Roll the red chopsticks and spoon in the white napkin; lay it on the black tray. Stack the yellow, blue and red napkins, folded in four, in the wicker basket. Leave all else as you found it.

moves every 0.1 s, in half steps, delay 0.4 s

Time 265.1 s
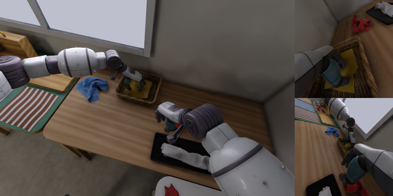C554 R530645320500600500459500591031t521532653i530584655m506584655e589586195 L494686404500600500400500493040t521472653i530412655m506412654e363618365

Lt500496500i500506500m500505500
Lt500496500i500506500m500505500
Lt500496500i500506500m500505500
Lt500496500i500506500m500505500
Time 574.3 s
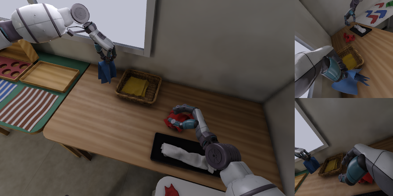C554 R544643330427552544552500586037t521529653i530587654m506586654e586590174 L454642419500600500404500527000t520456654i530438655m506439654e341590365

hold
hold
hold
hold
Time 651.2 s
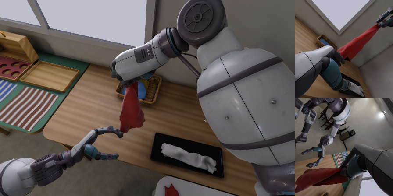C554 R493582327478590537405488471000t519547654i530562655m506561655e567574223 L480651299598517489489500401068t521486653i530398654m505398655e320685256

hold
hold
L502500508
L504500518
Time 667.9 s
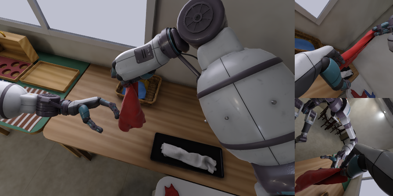C554 R493582327477590537405488471000t519547654i530562655m506561655e567574223 L469637319574521436435500424068t521486653i530398654m505398655e304598319

L497514483500492500500
L495518477499490498500
L494516478500490496500
L496516479498490497500
L497514480499490498500
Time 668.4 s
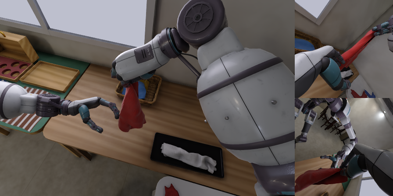C554 R493582327477590537405488471000t519547654i530562655m506561655e567574223 L469638319575521437435500424068t521486653i530398654m505398655e303600319

L498516482499488498500
L498516482498488497500
L500516481498488497500
L501514483500486496500
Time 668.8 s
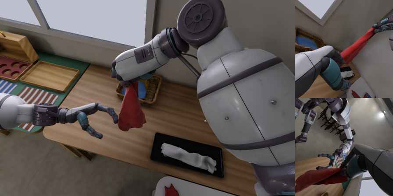C554 R493582327477590537405488471000t519547654i530562655m506561655e567574223 L468641315579520442441500419068t521486653i530398654m505398655e299613312

L506516482498486497500
L507516481498484497500
L513514480498484497500
L520516478498484497500
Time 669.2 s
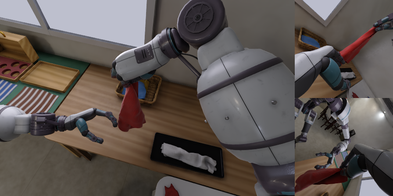C554 R493582327477590537405488471000t519547654i530562655m506561655e567574223 L468644311584519448447501415068t521486653i530398654m505398655e297629303

L527512479500484496500
L530512479500484496500
L530512484498484497500e544576445
L533510489499486498500e545564456
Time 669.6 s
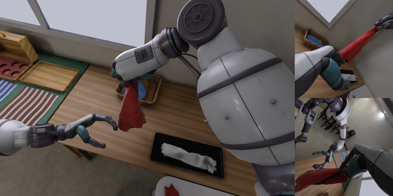C554 R493582327477590537405488471000t519547654i530562655m506561655e567574223 L470648308589517458457500410068t521486653i530398654m505398655e298647291

L535506495499488498500
L536506501499490498500
L531504509499492498500
L523504514499494498500
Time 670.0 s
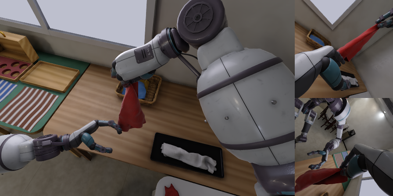C554 R493582327477590537405488471000t519547654i530562655m506561655e567574223 L476650304594514468467501406068t521486653i530398654m505398655e306665279

L513502520
L507500526
L506498529
L507498531
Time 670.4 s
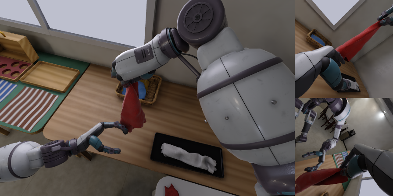C554 R493582327477590537405488471000t519547654i530562655m506561655e567574223 L483652304596513474474500403068t521486653i530398654m505398655e316675273

L507498531
L506498532
L506498529e504486526
L505496527
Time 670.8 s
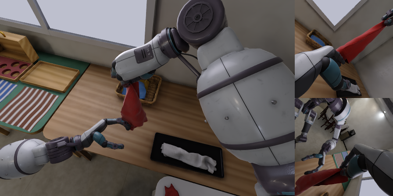C554 R493582327478590537405489471000t519547654i530562655m506561655e567574223 L485652310596512476475500403068t521486653i530398654m505398655e319675275

L504496526
L505496523
L505496523
L505496523
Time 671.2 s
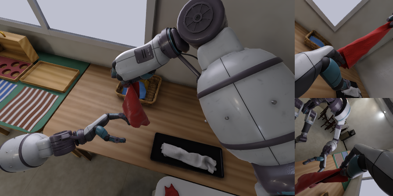C554 R493582327477590537405488471000t519547654i530562655m506561655e567574223 L487651316596512476475500403068t521486653i530398654m505398655e320673280

L505494523
L505494520
L503496517
hold
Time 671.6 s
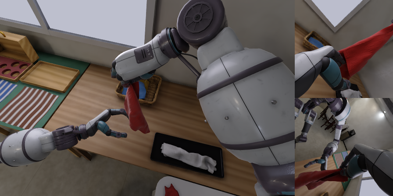C554 R493582327478590537405488471000t519547654i530562655m506561655e567574223 L488651321596512476475500403068t521486653i530398654m505398655e321671284

hold
hold
hold
hold
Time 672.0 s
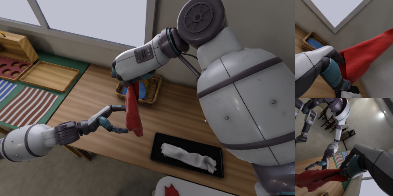C554 R493582327477590537405488471000t519547654i530562655m506561655e567574223 L489649325596512476476500403068t521486653i530398654m505398655e322669287

hold
hold
hold
hold
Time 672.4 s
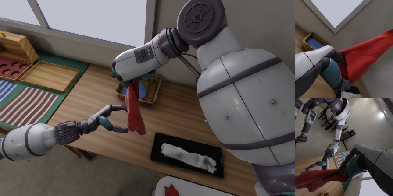C554 R493582327477590537405488471000t519547654i530562655m506561655e567574223 L489649326596512476476500403068t521486653i530398654m505398655e322669287

hold
hold
hold
hold
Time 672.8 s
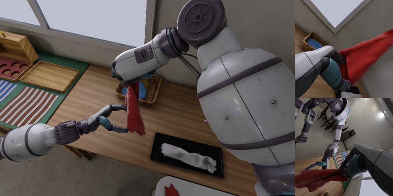C554 R493582327477590537405488471000t519547654i530562655m506561655e567574223 L489649326596512476476500403068t521486653i530398654m505398655e322669287

hold
hold
hold
L505500497499504498500
L510500494498506497500
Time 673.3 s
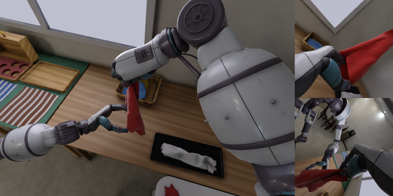C554 R493582327477590537405488471000t519547654i530562655m506561655e567574223 L489649326596512476476500403068t521486653i530398654m505398655e322669287

L511498495499508494500
L510498496499510494500
L506494499500512496500
L500490500498512497500
L497488502498512497500
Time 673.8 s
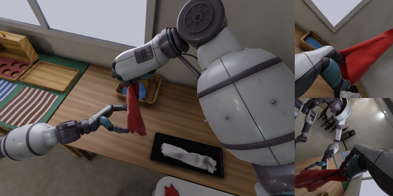C554 R493582327477590537405488471000t519547654i530562655m506561655e567574223 L490649325596510473473500404068t521486653i530398654m505398655e322668288

L497486502498512497500
L496484505500512496500
L497484502499512498500
L496486500499510498500
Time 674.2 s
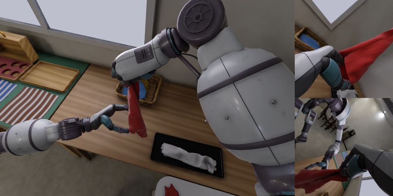C554 R493582327477590537405488471000t519547654i530562655m506561655e567574223 L491647324594506465465500406068t521486653i530398654m505398655e322664293

L494488499499508498500
L494492499500506500500
L494490499500506500500
hold
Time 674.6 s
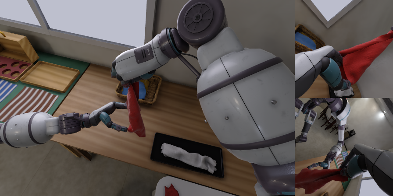C554 R493582327477590537405488471000t519547654i530562655m506561655e567574223 L490644324590504458458500409068t521486653i530398654m505398655e319655300

hold
hold
hold
hold
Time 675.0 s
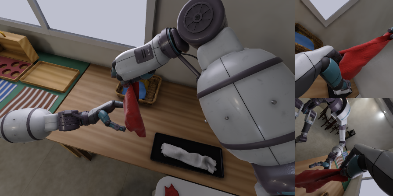C554 R493582327477590537405488471000t519547654i530562655m506561655e567574223 L488642324589503454454500411068t521486653i530398654m505398655e318649305

hold
hold
hold
hold
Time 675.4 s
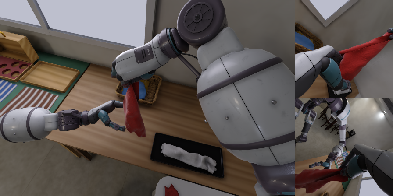C554 R493582327477590537405488471000t519547654i530562655m506561655e567574223 L488642324588503454453500411068t521486653i530398654m505398655e317648305

hold
hold
hold
hold
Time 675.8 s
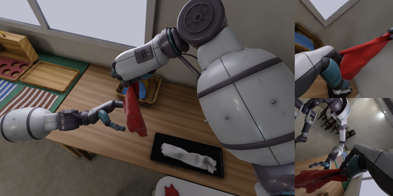C554 R493582327477590537405488471000t519547654i530562655m506561655e567574223 L488642324588503454454500411068t521486653i530398654m505398655e317648305

hold
hold
hold
hold
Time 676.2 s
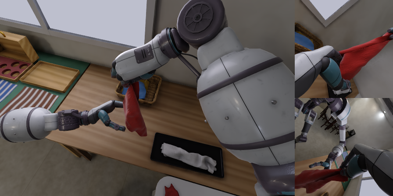C554 R493582327477590537405488471000t519547654i530562655m506561655e567574223 L488642324588503454454500411068t521486653i530398654m505398655e317648305

hold
hold
L496500498501504502500
L492502495501508502500
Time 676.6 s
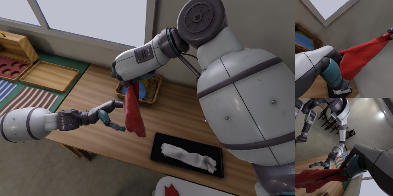C554 R493582327477590537405488471000t519547654i530562655m506561655e567574223 L488642324588503454454500411068t521486653i530398654m505398655e317648305

L489502497502508503500
L488502496502508503500
L490500495502510503500
L489500493503512505500
L489500493503510505500
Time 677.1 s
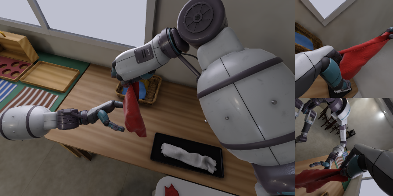C554 R493582327477590537405488471000t519547654i530562655m506561655e567574223 L487642323587504451451500413068t521486653i530398654m505398655e316644307

L489498493503510505500
L488498488503510505500
L488496491504508507500
L490496487504508507500
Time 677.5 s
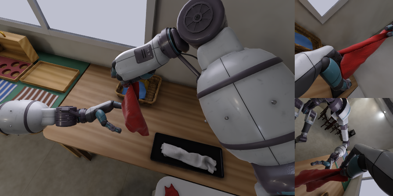C554 R493582327477590537405488471000t519547654i530562655m506561655e567574223 L485642322583507445445500417068t521486653i530398654m505398655e314634313

L491494489506508506500
L492494491505508504500
L492494491503508505500
L494494490503506505500
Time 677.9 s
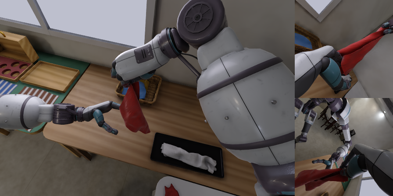C554 R493582327477590537405488471000t519547654i530562655m506561655e567574223 L482642320580512441440500420068t521486653i530398654m505398655e313623317

L496494490502506503500
L498498492501504502500
hold
hold
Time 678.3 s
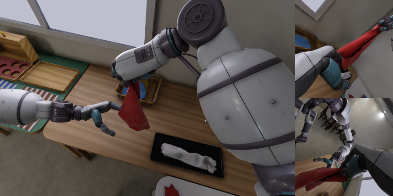C554 R493582327477590537405488471000t519547654i530562655m506561655e567574223 L480641318576516437436500423068t521486653i530398654m505398655e312614321

hold
hold
hold
hold
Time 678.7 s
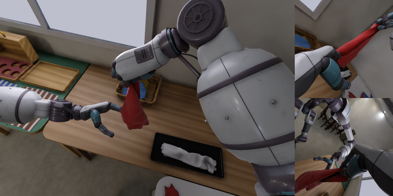C554 R493582327477590537405488471000t519547654i530562655m506561655e567574223 L480641316574517435434500424068t521486653i530398654m505398655e313610322

hold
hold
hold
hold
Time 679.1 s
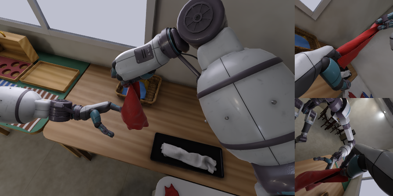C554 R493582327477590537405488471000t519547654i530562655m506561655e567574223 L480641316574517435434500424068t521486653i530398654m505398655e313609322

hold
hold
hold
hold
hold
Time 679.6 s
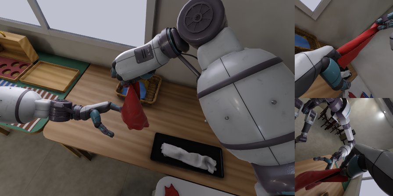C554 R493582327477590537405488471000t519547654i530562655m506561655e567574223 L480641316574517435434500424068t521486653i530398654m505398655e313609322

hold
hold
hold
Lt500495500i500504500m500504500
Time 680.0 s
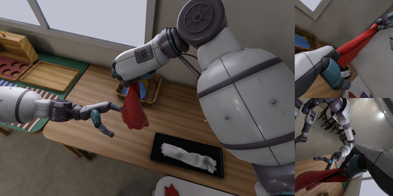C554 R493582327477590537405488471000t519547654i530562655m506561655e567574223 L480641316574517435434500424068t521486653i530398654m505398655e313609322

L501500502t500491500i500507500m500507500
Lt500488500i500510500m500510500
Lt500489500i500511500m500511500
Lt500490500i500511500m500511500
Lt500492500i500511500m500511500
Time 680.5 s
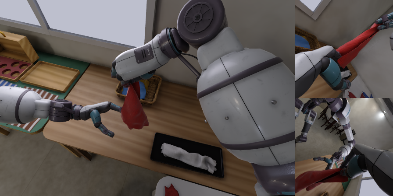C554 R493582327477590537405488471000t519547654i530562655m506561655e567574223 L480641316574517435434500424064t521484653i530400654m505400655e313609322

Lt500492500i500511500m500511500
Lt500491500i500505500m500506500
Lt500498500i500505500m500505500
Lt500498500
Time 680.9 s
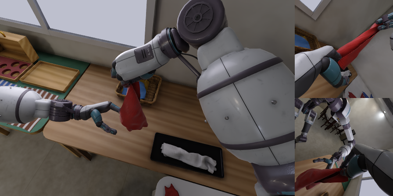C554 R493582327477590537405488471000t519547654i530562655m506561655e567574223 L480641316574517435434500424037t521471653i530413654m505413655e313609322

Lt500501500i500501500m500501500
Lt501495499i500503499m500502499
Lt500498500i501500500m501500500
Lt500498500i500501500m500502500
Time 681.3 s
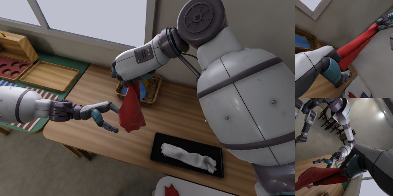C554 R493582327477590537405488471000t519547654i530562655m506561655e567574223 L480641316574517435434500424021t521464653i530422655m505422655e313609322

Lt500495499i500504499m500503499
L501498502t500501500i500499500m500501500
Lt500500501m500498500
Lt500502501i500497501
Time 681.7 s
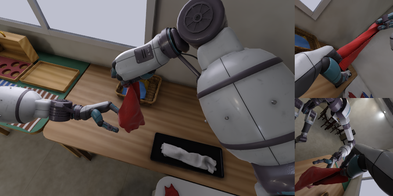C554 R493582327477590537405488471000t519547654i530562655m506561655e567574223 L480641316574517435434500424017t522461653i530424654m506423654e313609322

L501500502
hold
L503500501
L503500501
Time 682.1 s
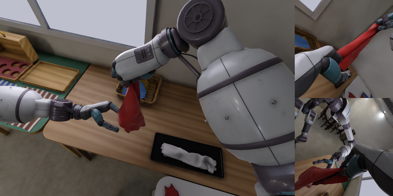C554 R493582327477590537405488471000t519547654i530562655m506561655e567574223 L480640317574517435434500424017t521461653i530423654m506424654e313609322

L502498503501500502500
hold
L501498502
L503500501
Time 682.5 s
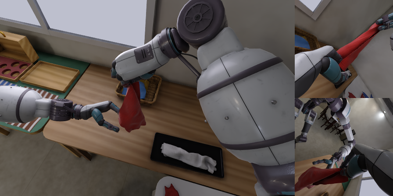C554 R493582327477590537405488471000t519547654i530562655m506561655e567574223 L481640317574517435434500425018t521461653i530423655m506423654e313609322

hold
L501500502
L501500502
hold
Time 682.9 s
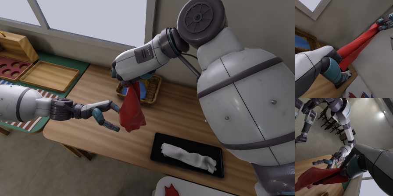C554 R493582327477590537405488471000t519547654i530562655m506561655e567574223 L481640317574518435434500424018t521461653i530423655m506423654e314608323

hold
hold
hold
Lt500496500i500504500m500503500
Lt500495500i500505500m500505500
